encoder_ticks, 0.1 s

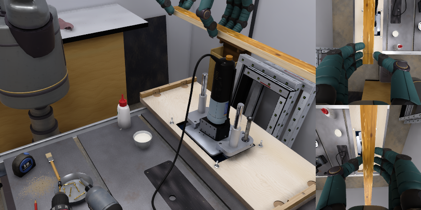R joints 20 22 -30 78 -2 65 -46, 538 -753 446, 4 -3 -100, 100 0 4, 35, tips 0 -33 231, 37 31 235, 0 30 234, -37 30 234. L joints -23 59 45 82 -48 53 79, 540 -484 446, 5 -42 -91, -100 -1 -5, 35, tips 0 32 231, 37 -24 232, 0 -32 235, -37 -32 235. Torso joints 280. Camera -160 -1502 809, 43 71 -56, 86 -51 1
2275,2297,1708,2938,2021,2784,1524,35,0,-33,231,37,31,235,0,30,234,-37,30,234,1790,2715,2562,2983,1506,2648,2945,35,0,32,231,37,-24,232,0,-32,235,-37,-32,235,280

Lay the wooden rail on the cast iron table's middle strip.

2286,2238,1696,3013,2001,2769,1491,21,0,-13,224,37,17,231,0,20,231,-37,21,231,1762,2683,2560,3054,1505,2626,3017,20,0,21,227,37,-23,232,0,-21,231,-37,-22,232,280
